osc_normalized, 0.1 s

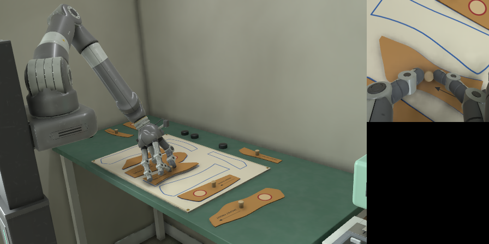R 444 -11 36, 23 -51 -83, -88 -47 5, 14, tips 0 -18 176, 30 110 169, 0 19 178, -30 107 169. Base. Camera -289 -1217 660, 53 79 -31, 81 -58 -8

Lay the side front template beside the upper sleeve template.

[0.000, -0.001, -0.011, 0.000, 0.000, 0.000, 1.00, 0.000, 0.000, 0.000, 0.000, 0.000, 0.000, 0.000, 0.000, 0.000, 0.000, 0.000, 0.000, 0.000, 0.000, 0.000]
